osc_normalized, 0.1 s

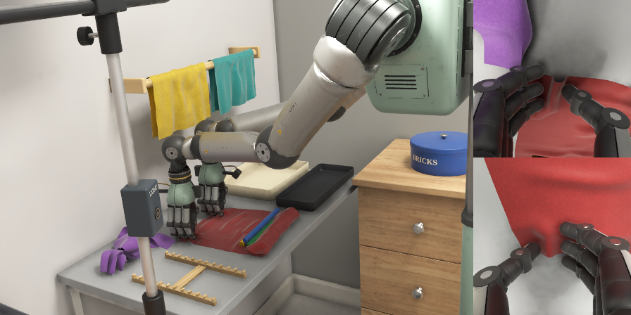R 647 -36 778, -3 2 -100, -13 99 2, 23, tips 0 -23 144, 23 17 147, 0 18 147, -23 18 147. L 634 119 778, -3 1 -100, 20 -98 -2, 20, tips 0 20 145, 23 -18 147, 0 -18 147, -23 -16 147. Base. Camera -245 1092 1393, 55 -78 -31, -83 -55 -9

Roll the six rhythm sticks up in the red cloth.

[-0.001, 0.008, 0.000, 0.000, 0.000, 0.000, 0.77, 0.000, 0.006, 0.003, 0.000, -0.009, 0.000, 0.000, -0.009, 0.000, 0.000, -0.009, 0.000, 0.001, -0.010, 0.003, 0.000, 0.000, 0.000, 0.80, 0.000, -0.010, 0.003, 0.000, 0.009, 0.000, 0.000, 0.009, 0.000, 0.000, 0.011, 0.003, 0.000, 0.000, 0.000]
